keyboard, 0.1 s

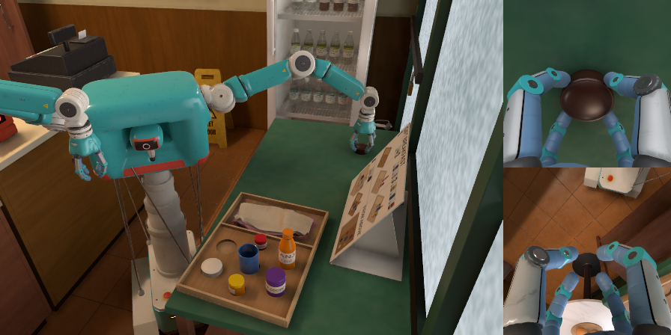R -478 620 930, -1 100 0, 96 1 -30, 32, tips 0 -22 123, 23 0 123, 0 23 123, -23 0 123. L 425 817 1368, 0 100 1, 39 1 -92, 53, tips 0 33 123, 33 0 123, 0 -34 123, -34 0 123. Base. Camera 841, -2 55 83, 100 3 0

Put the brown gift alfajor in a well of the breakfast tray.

L> x16
